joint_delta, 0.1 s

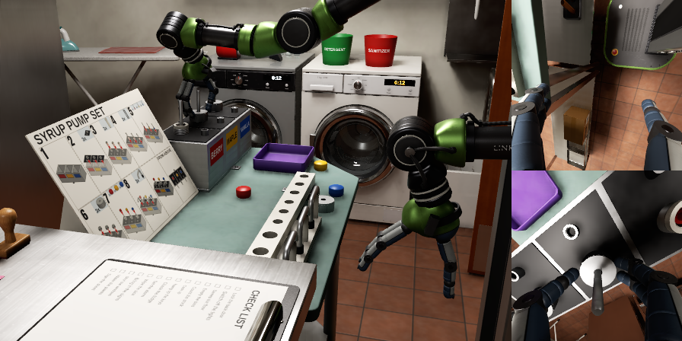R joints 7 52 43 -38 -109 -74, 703 -360 966, 0 0 -100, 52 85 0, 51, tips 0 -34 144, 12 33 146, -12 36 146. L joints -4 -53 138 1 -110 2, 131 218 846, 25 0 -97, -97 3 -25, 126, tips 0 75 145, 12 -74 147, -12 -74 147. Torso joints 661. Base. Camera 181 1076 1340, 23 -91 -34, -97 -24 -1

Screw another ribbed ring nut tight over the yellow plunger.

R492448631472487384501t500500500i500500500m500501500 L499500500500500501500i500500500m500500500 B500500500
